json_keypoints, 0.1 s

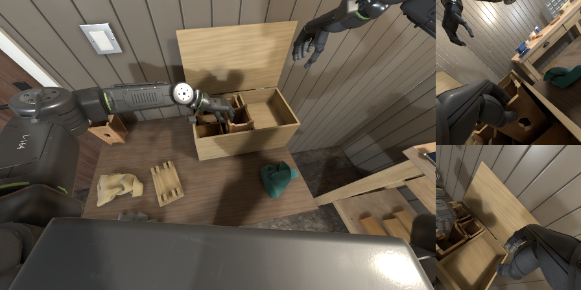R 543 -206 402, 0 0 -100, 92 40 0, 30, tips 13 18 104, 17 61 105, 4 61 105, -11 61 102, -23 63 92. L 512 -15 182, 6 -35 -94, -18 92 -35, 4, tips 13 -31 105, 20 -48 105, 5 -47 105, -8 -36 47, -18 -35 42. Base. Head 3 57. Camera 124 3 611, 54 3 -84, 5 -100 0
{"right": {"points": [543.1, -206.1, 521.8, 520.2, -215.8, 401.7, 566.5, -195.7, 401.9], "thumb": [12.6, 17.9, 104.5], "index": [17.3, 60.8, 105.0], "middle": [3.7, 61.2, 105.2], "ring": [-10.9, 61.2, 102.4], "little": [-23.4, 63.1, 91.6]}, "left": {"points": [504.7, 26.7, 294.3, 510.3, -4.0, 177.8, 514.6, -26.2, 186.4], "thumb": [13.0, -30.9, 104.5], "index": [20.2, -48.1, 105.4], "middle": [4.8, -47.2, 105.3], "ring": [-8.2, -36.3, 47.2], "little": [-18.3, -34.9, 42.5]}, "base": [0.0, 0.0, 0.000], "head": [0.051, 1.002]}

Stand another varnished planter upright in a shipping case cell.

{"right": {"points": [543.2, -205.9, 521.8, 520.2, -215.7, 401.8, 566.3, -195.7, 401.9], "thumb": [12.6, 18.2, 104.4], "ring": [-10.8, 60.8, 102.3], "little": [-24.3, 63.5, 91.8]}, "left": {"points": [504.8, 26.4, 284.5, 510.9, -6.4, 168.8, 514.5, -24.8, 176.0], "thumb": [14.0, -47.0, 98.5], "index": [18.1, -39.3, 102.1], "middle": [4.2, -35.2, 98.3], "ring": [-8.3, -36.1, 47.0], "little": [-18.1, -34.9, 42.4]}, "base": [-0.2, 0.1, 0.000]}
